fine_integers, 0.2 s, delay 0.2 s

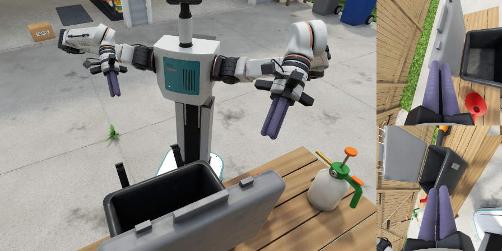R 506 -134 531, 66 46 -59, 42 -88 -23, 9. L 722 424 670, 78 -17 -60, -39 -89 -25, 8. Camera 1172 374 1056, -71 -23 -66, -30 95 -1
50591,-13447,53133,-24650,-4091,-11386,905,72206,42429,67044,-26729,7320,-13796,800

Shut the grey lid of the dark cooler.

54103,-14123,44094,-24616,-1914,-11752,0,80702,45445,64195,-25242,4714,-12152,0
